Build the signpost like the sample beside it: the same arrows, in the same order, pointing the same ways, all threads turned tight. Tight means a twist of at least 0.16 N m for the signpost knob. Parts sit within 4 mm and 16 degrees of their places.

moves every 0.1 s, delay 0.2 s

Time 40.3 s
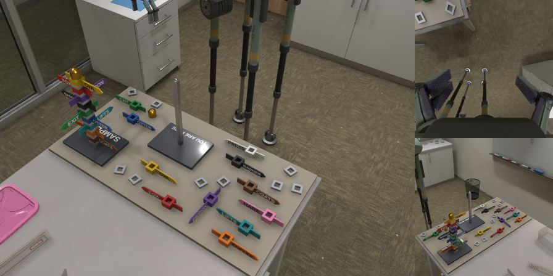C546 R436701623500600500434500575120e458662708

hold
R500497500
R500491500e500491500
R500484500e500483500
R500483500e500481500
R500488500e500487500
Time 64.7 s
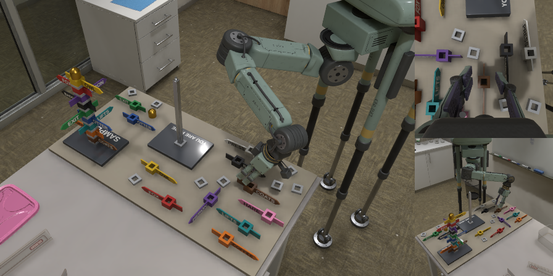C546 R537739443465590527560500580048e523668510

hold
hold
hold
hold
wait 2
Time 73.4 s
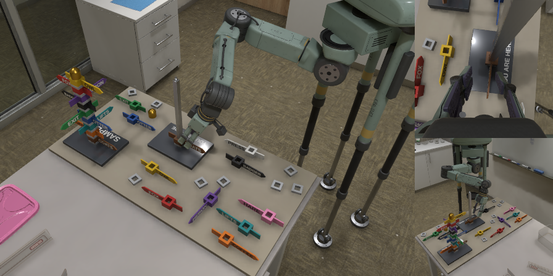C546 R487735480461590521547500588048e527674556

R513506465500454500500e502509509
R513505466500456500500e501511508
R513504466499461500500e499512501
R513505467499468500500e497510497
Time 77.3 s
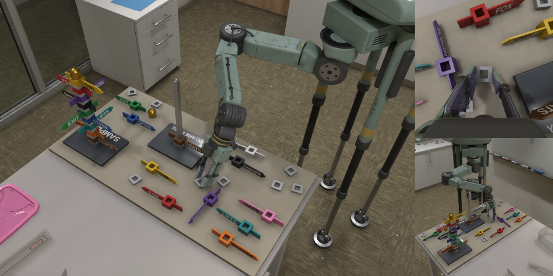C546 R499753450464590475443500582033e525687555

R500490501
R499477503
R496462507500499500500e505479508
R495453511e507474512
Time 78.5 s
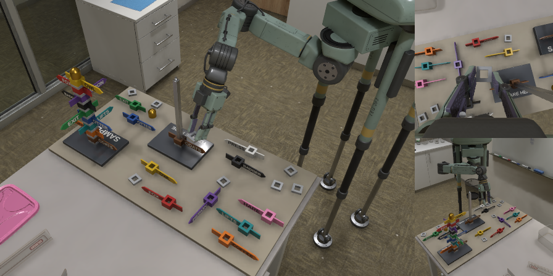C546 R494706462469591471432500573033e533669566

R488443522500492501500e508486505
R487446524500492501500e507488504
R484452531499493501500e508491507
R481463537499494500500e508495509
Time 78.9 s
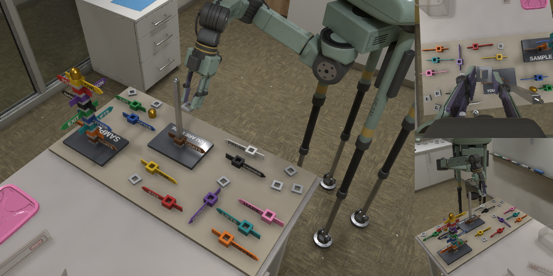C546 R489683471473590467423500564033e536663569

R480480540500496500500e508502513
R482497537500497500500e507507515
R486505529
R491506521
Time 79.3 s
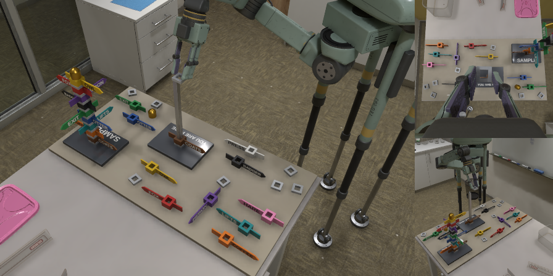C546 R483670484475590464419501558033e540661572

R496504510
R498502503
hold
R500500500
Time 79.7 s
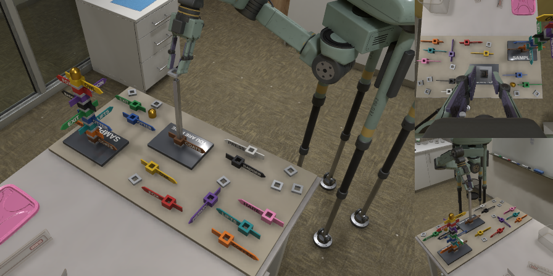C546 R479672493476590463418501557033e541664577

hold
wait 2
R501507500
R501513500500499501500
R501516500
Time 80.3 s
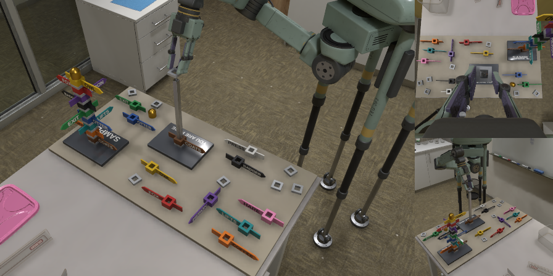C546 R479672493476590464418501557033e541664577

R501515500
R500518499
R500525500e501511506
R499536500e502517509
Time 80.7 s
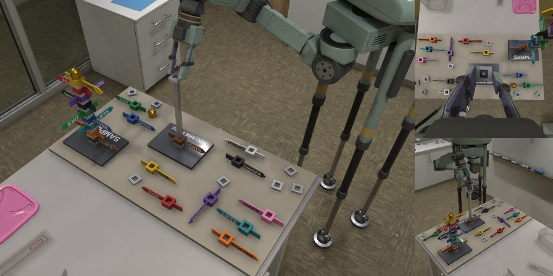C546 R480677493475590464417500556033e542668579

R500546501e503523511
R500553500e502529511
R500557500e503532510
R500559500e503533509
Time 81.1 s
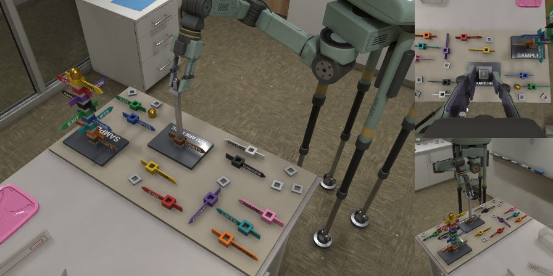C546 R479691493475590464417500556033e542675582

R500559501e504533508
R500558501
R500558501e506531506
R500551500e505525503
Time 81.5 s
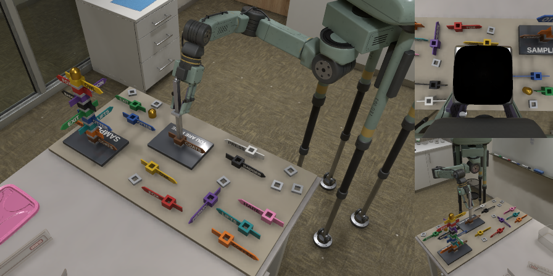C546 R479715493475590463417500556033e544688586

R500543501
R500528500
R500517500500500500515
R500508500
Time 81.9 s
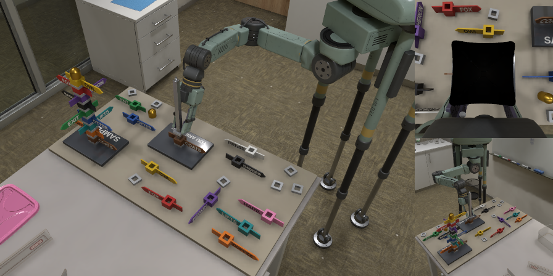C546 R479736493475590464417500556033e546700588

hold
hold
hold
hold
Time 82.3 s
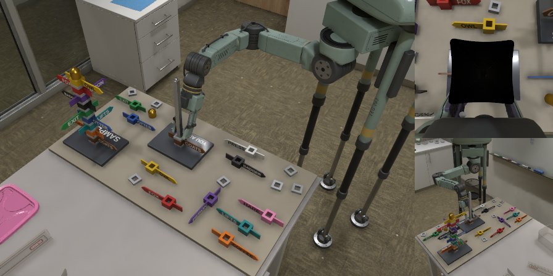C546 R479741493475590463417500556044e547703588

hold
hold
R503489504
R508478509
R523472515500499500500e515485516
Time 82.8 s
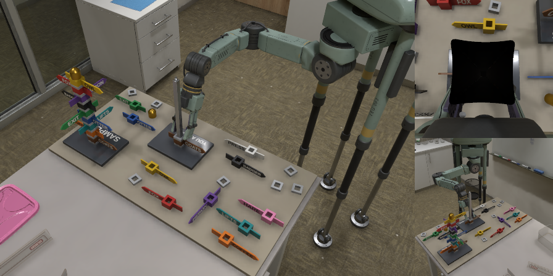C546 R479741493475590464417500556048e547703588

R540476517500497500500
R555487516500488500500
R563498510500478499500e532512522
R562507500500468499500e523514514
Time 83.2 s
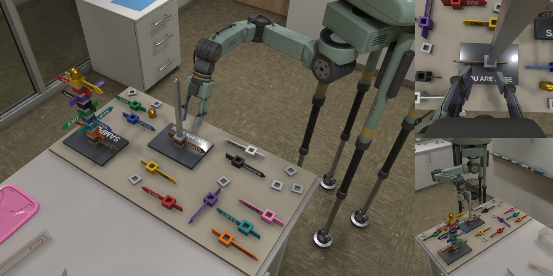C546 R491731499476590463416499554048e552698594

R559511489500461499500
R549512474500459499500
R538511460501459499500
R527510449501457499500e451503460
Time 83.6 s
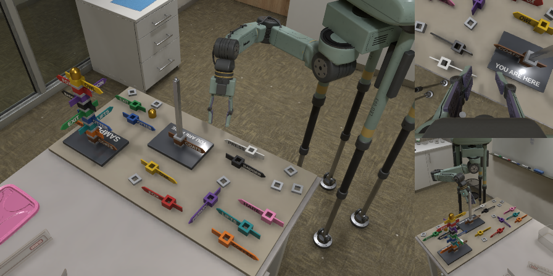C546 R515733498494590456401499511048e562704600

R514508445500458499500e446499449
R506506442500458499500e444497438
R501505441500461500500e449496432
R497504439500468500500e456495427
